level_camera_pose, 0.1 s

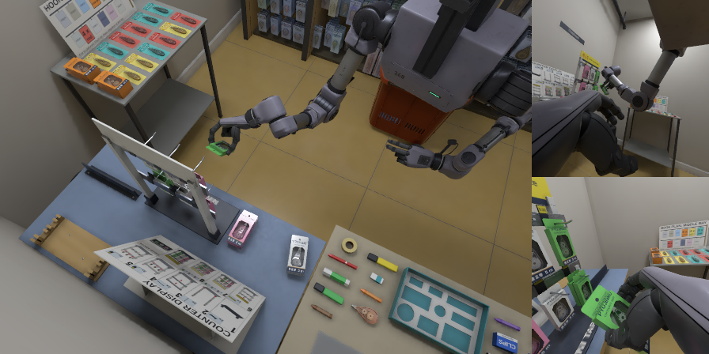R -160 905 613, -42 72 -56, -84 -8 53, 50, tips 14 14 124, 23 79 125, 5 79 125, -12 43 56, -28 40 51. L 495 1020 698, -53 47 71, 82 50 28, 63, tips 15 -8 124, 24 -86 126, 5 -86 125, -11 -40 66, -27 -38 59. Base. Camera 1072, -1 88 48, 100 1 0
R460726403458572444416492553050t500500500i500500500m500500500r500500500l500500500 L624755424447547571582550528063t500500500i500500500m500500500r500500500l500500500 B500500500

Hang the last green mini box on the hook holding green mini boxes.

R455723403453563438416492554036t501515498i500492499m500492499l500499501 L624755425447547571582550528063m500499500
